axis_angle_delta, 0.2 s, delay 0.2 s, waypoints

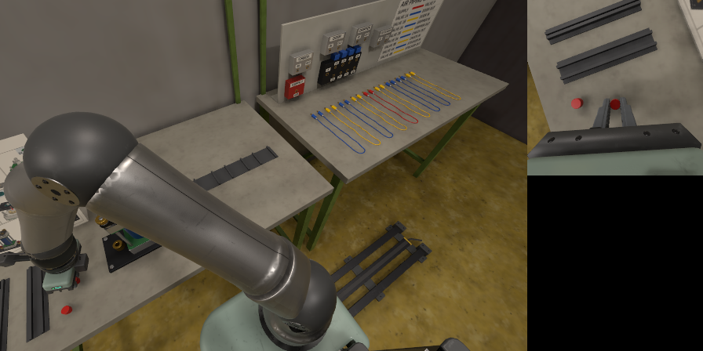R 408 455 25, 9 34 -94, 97 -25 0, 17. Base. Camera -3 110 679, 53 -33 -78, -53 -85 0

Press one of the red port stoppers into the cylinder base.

position: 0.0 0.0 2.5; gripper: 0.0
base: 0.0 0.0 0.0
